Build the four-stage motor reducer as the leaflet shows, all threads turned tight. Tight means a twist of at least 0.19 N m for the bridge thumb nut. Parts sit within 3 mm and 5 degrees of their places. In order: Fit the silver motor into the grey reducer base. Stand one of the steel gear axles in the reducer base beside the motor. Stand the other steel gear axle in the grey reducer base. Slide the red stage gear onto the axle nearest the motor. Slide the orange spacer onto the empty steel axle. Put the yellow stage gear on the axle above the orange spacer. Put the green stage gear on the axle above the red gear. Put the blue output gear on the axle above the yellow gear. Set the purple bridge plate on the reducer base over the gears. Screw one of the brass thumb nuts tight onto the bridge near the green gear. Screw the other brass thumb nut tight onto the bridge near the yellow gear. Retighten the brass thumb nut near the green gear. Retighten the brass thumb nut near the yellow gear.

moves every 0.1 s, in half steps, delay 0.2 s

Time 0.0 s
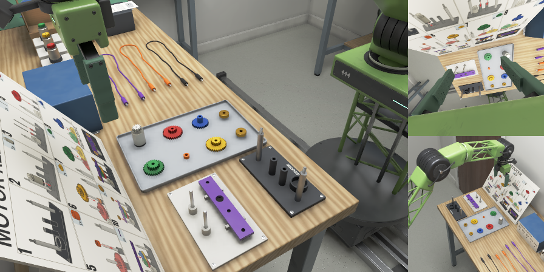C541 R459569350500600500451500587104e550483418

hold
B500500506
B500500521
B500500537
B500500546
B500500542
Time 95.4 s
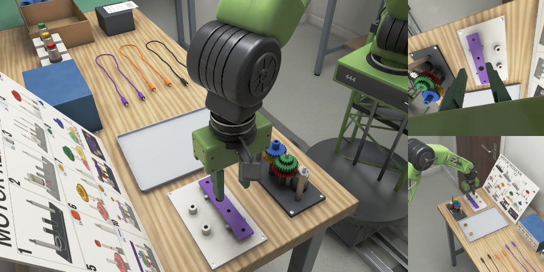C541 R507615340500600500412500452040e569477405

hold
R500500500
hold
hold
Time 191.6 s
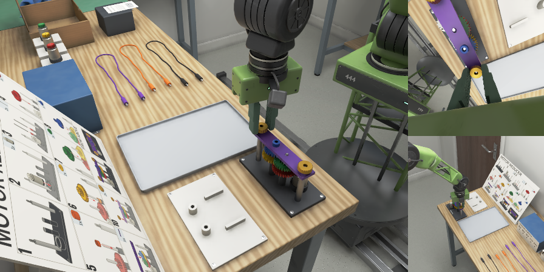C541 R525609374500600500404500471023e581460426

R500498502500526500500
R500498502500526500500
R500498502500526500500
R500498502500526500500
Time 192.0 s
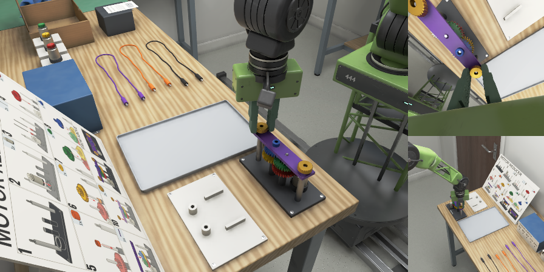C541 R524609374500600500400500491023e581460426

R500498502502526500500
R500498502502526500500
R500498502500528500500
R500498502500528500500
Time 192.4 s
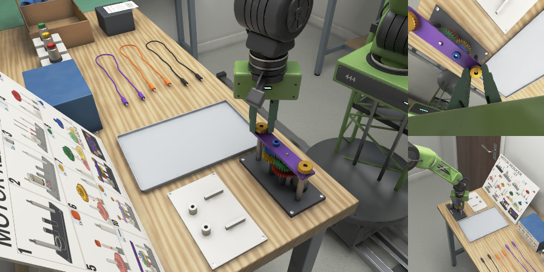C541 R524609374500600500401500511023e581460426

R500498502500528500500
R500498502500546500500
R500498502500568500500
R500498502500568500500
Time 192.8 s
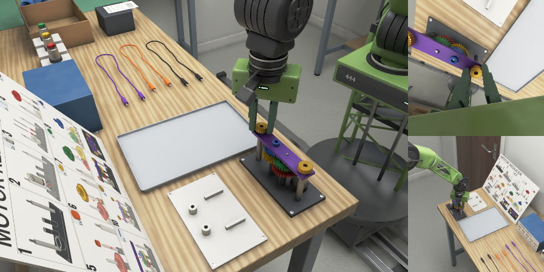C541 R524609374500600500404500529023e581460426

R500498500500548500500
R502498500500532500500
R502498500500528500500
R500498502500528500500
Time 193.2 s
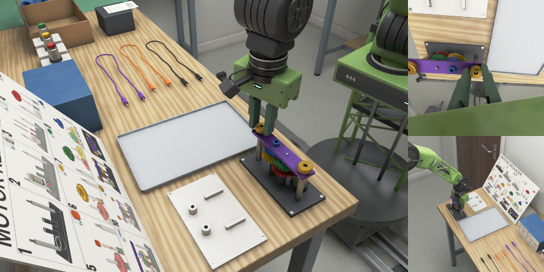C541 R524609374500600500426500568023e581460426

R500498502500526500500
R502498500500526500500
R502498500500530500500
R502498500500548500500
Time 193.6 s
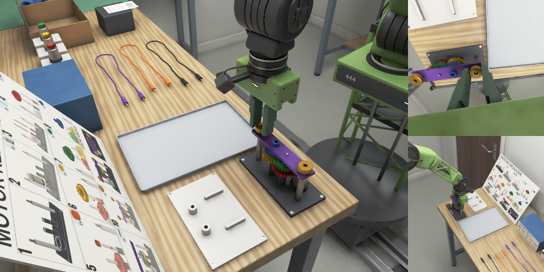C541 R524609374500600500444500583023e581460426

R502498500500568500500
R502498500500578500500
R502498500500580498500
R502498500500580498500
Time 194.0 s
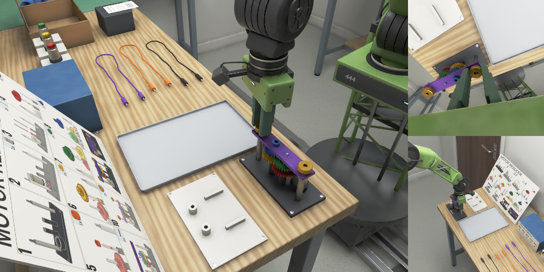C541 R524609374500600500478500597023e581460426

R502498500500580500500
R502498500500580500500
R502498500500568500500
R502498500500548500500
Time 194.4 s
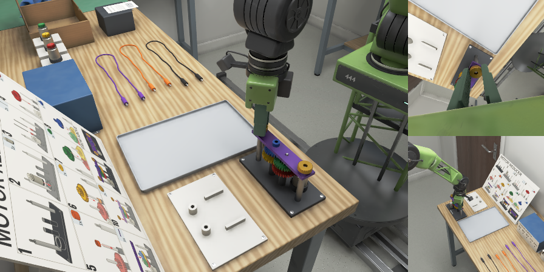C541 R524609374500600500537500593023e581460426

R500498500500534500500
R500498500500528500500
R500498500500528500500
R500500500500496500500
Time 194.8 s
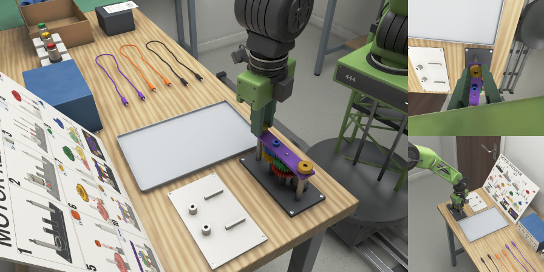C541 R525609374500600500570500571024e581460426

hold
hold
hold
R500500500500500500500
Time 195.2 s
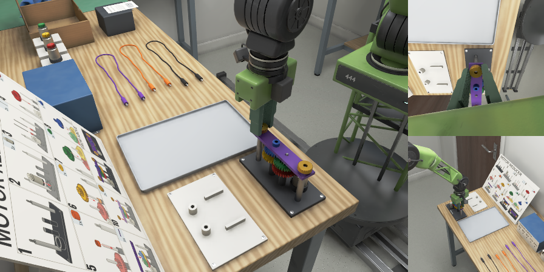C541 R524609374500600500573500569024e581460426

R500500500500504500500
R500500500500532500500
R500500500500564500500
R500500500500564500500
R500500500500534500500
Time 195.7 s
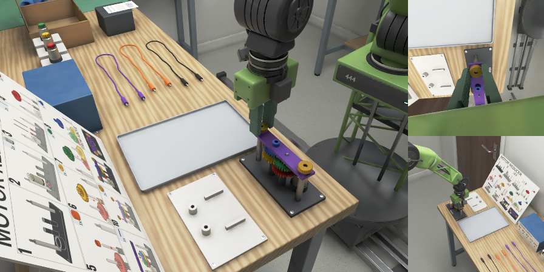C541 R524609374500600500579500562024e581460426

R500500500500510500500
hold
hold
hold
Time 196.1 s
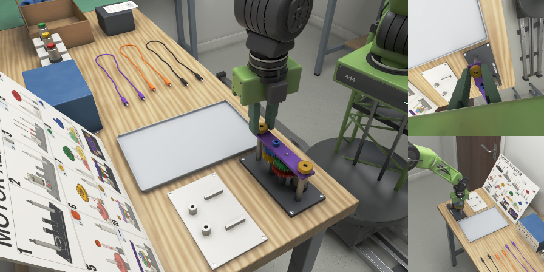C541 R524609374500600500593500536023e581460426

R500500500500500500510
R500500500500500500509
hold
hold
hold
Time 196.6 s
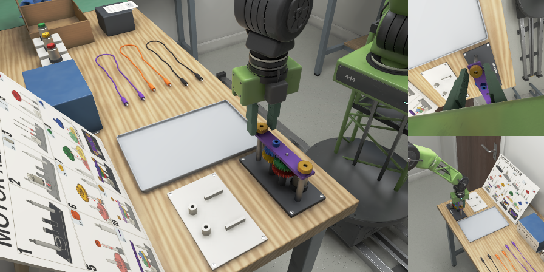C541 R524609374500600500593500536033e581460426

hold
R500480500
R502462496500498500503
R514452480500488500500
R525458457500478500500
R535468439500472500500
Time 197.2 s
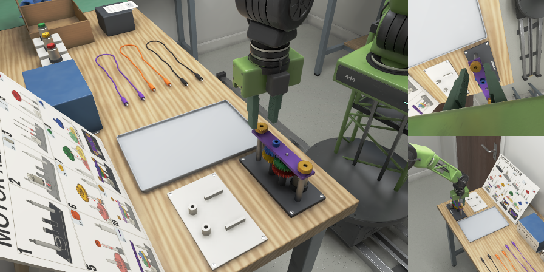C541 R525605374500600500593500537033e583458428

R538482429500470500500
R540498427500470500500
R540506427500472500500
R535520437500472500500
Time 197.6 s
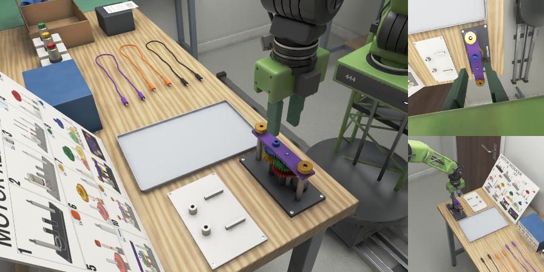C541 R531598362500600500584500554036e590457425

R527536449500476498500
R515546474498486498500
R506548492
R500532500
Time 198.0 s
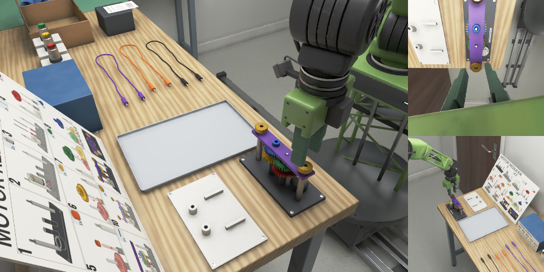C541 R539602348500600501571499570036e591461415

hold
hold
hold
R500500502500500500465
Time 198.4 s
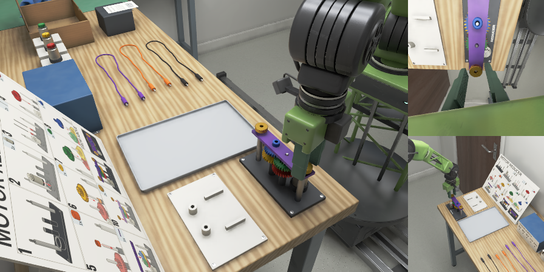C541 R540609347500600500570500572036e589464412

hold
hold
R500500500
R500500500500506500500
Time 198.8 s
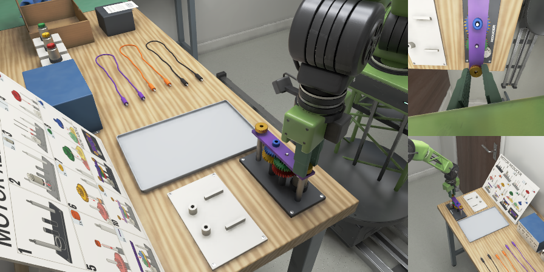C541 R540609347500600500570500572024e589463412

R500500500500534500500
R500500500502564500500
R500500502502578500500
R500500500500582500500
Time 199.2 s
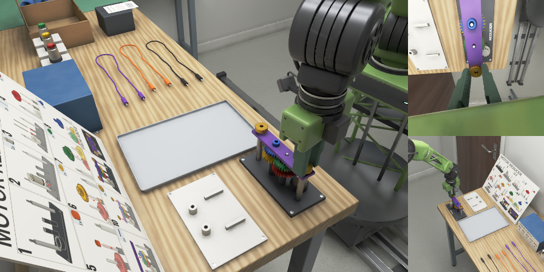C541 R540609347500600500581500558023e589463412

R500500500500500500500
hold
hold
hold
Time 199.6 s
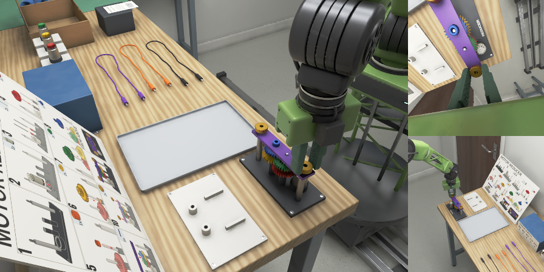C541 R540609347500600500593500537024e589464411

hold
R500500500500506500500
R500500500500534500500
R500500500500566500500
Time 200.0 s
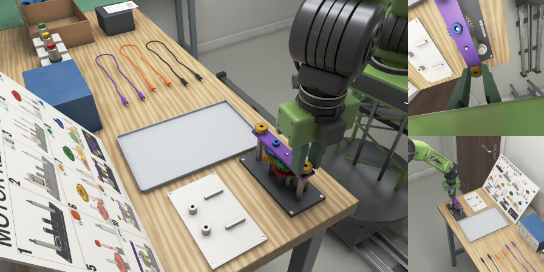C541 R540609347500600500592500538023e589464411

R500500500500562500500
R500500500500532500500
hold
hold
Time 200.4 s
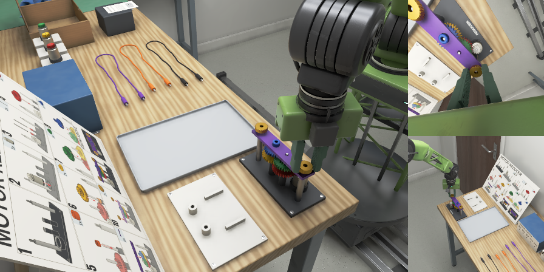C541 R540609347500600500600500502024e589464411

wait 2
R500500500500534500500
R500500500500568500500
R500500500500566500510
R500500500500536500508
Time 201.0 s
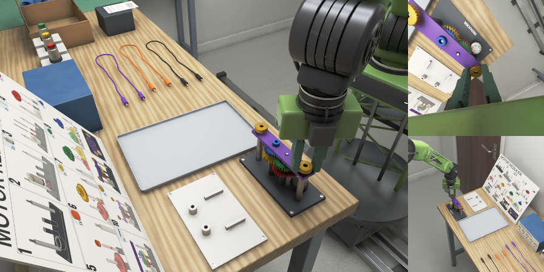C541 R540609347500600500600500491024e589464411

hold
hold
R500500500500484500500
R500500500500452500500
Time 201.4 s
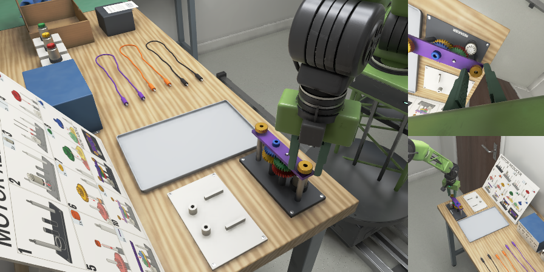C541 R540609347500600500592500461032e589464411

R500500500500428500500
R500500500500420500500
R500500500500420500500
R500500500500420500500
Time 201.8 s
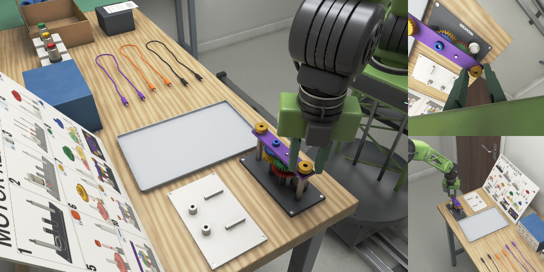C541 R540609347500600500599500484032e589464411

R500500500498420500500
R500500500498420500500
R500500500500422500500
R500500500500422500500
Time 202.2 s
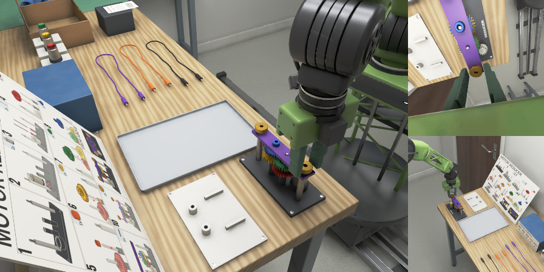C541 R540609347500600500586500550032e589463412

R500500500500420500500
R500500500500420500500
R500500500500420500500
R500500500500420500500
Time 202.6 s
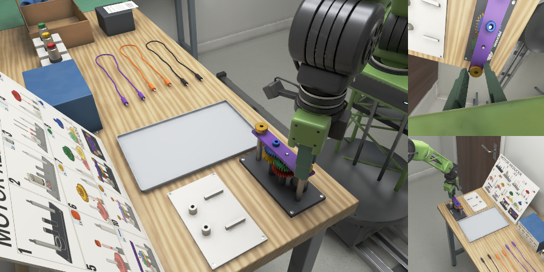C541 R540609347500600500543500590032e589463412

R500500500500426500500
R500500500500454500500
R500500500500484500500
hold
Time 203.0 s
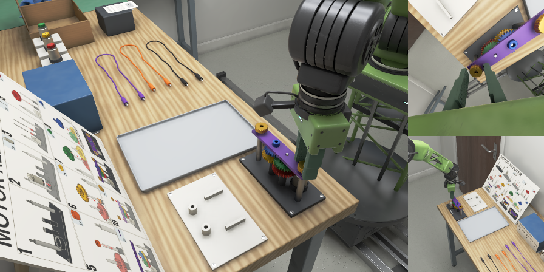C541 R540609347500600500485500599032e589464412

hold
R500500500500500500468
hold
hold
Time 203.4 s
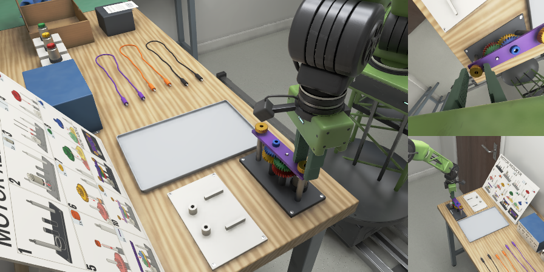C541 R540609347500600500478500598032e589464412

hold
hold
hold
R500498500500518500500
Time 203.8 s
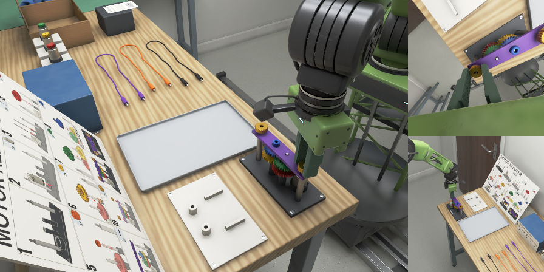C541 R540609347500600500478500597024e589464412

R500500500500550500500
R500500500500574500500
R500500500500582500500
R500500500500582500500
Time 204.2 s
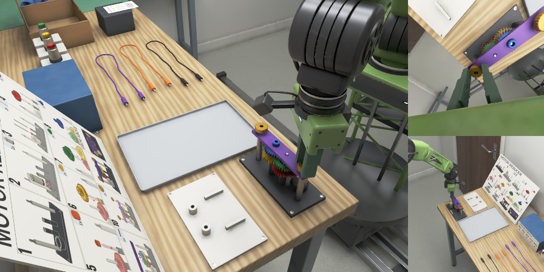C541 R540609347500600500494500600024e589464412

R500500500500582500500
R500500500500580500500
R500500500500568500500
R500500500500538500500
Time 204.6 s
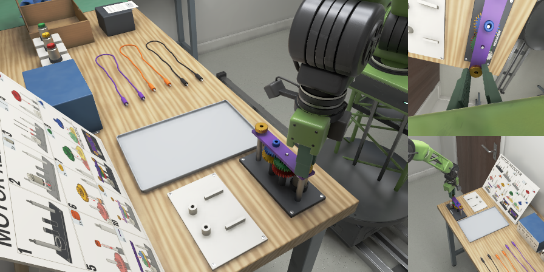C541 R540609347500600500559500581024e589464412

hold
hold
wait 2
R500500500500536500500
R500500500500570500500
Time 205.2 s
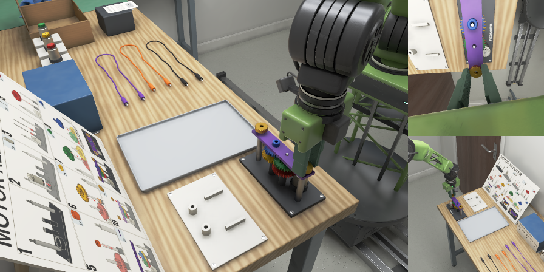C541 R540609347500600500576500565024e589464412

R500500500500564500500
R500500500500532500500
hold
hold
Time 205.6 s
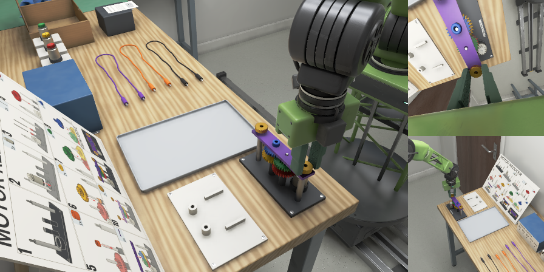C541 R540609347500600500594500534024e589464412

hold
hold
R500500500500500500510
R500500500500500500509
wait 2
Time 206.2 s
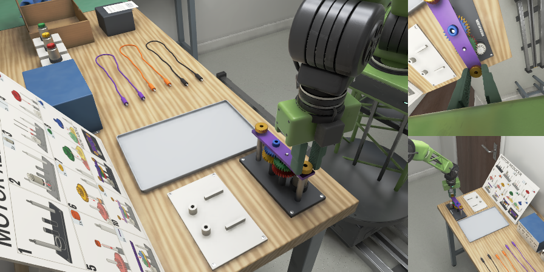C541 R540609347500600500595500530024e589464412

hold
hold
R500480500
R498462504500498500500
R488452522500492500503
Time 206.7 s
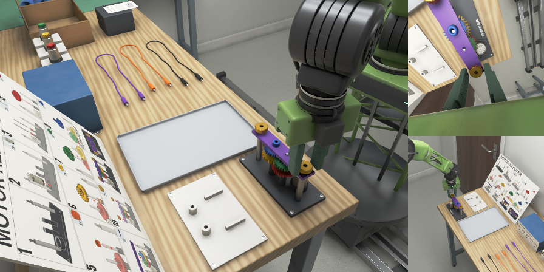C541 R540609347500600500595500530033e589464412

R475456541500484500500
R467468561500478500500
R462482571500478500500
R458496575500478500500
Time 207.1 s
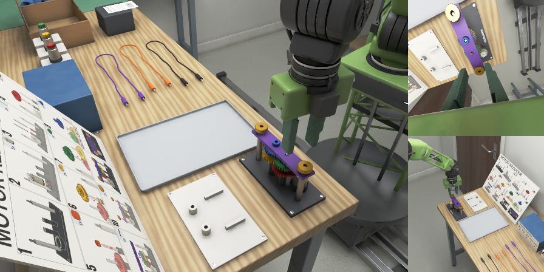C541 R536599353500600500592500538036e591459418

R460506573502478500500
R465520563502480500500
R473536547500482500500
R485548526
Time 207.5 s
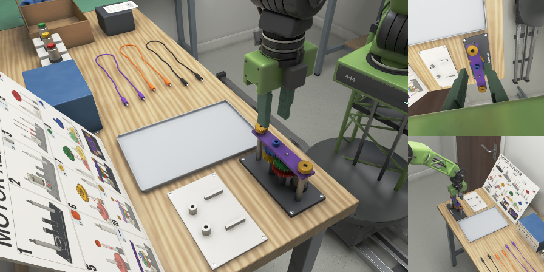C541 R528598367500600500586500551036e588457428

R494548510500496502500
R500532500
hold
hold
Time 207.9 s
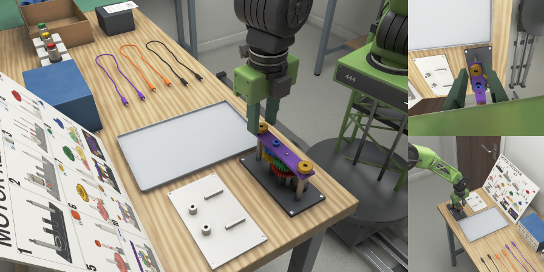C541 R525609374500600500581500559036e582459427

hold
R500500500500500500465
hold
hold
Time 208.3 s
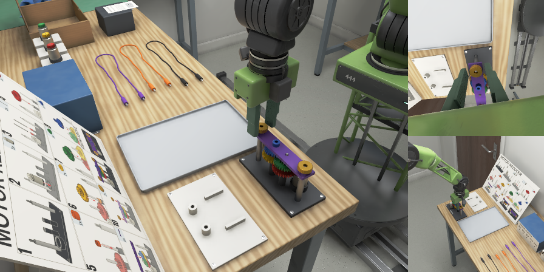C541 R525609374500600500581500559036e582460427

hold
hold
hold
R502500500500506500500
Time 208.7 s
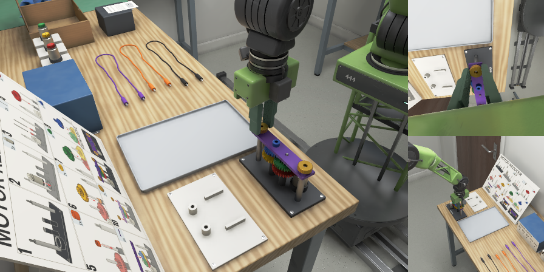C541 R524609374500600500581500559024e582460427

R502500500500534500500
R500500500500566498500
R500500500500580498500
R500500500500582500500
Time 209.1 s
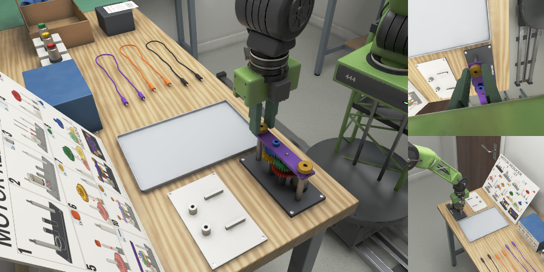C541 R525609374500600500590501544024e582460427

R500500500500580500500
R500500500500556500500
hold
hold
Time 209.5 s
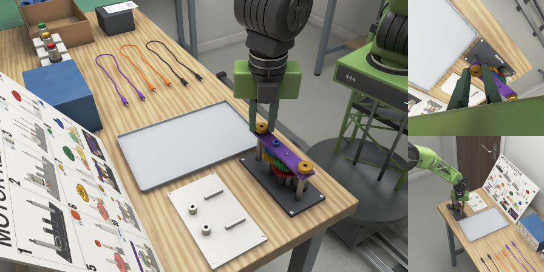C541 R524609374500600500599500488024e581460427

hold
hold
R500500500500536500500
R500500500500570500500
R500500500500564500500
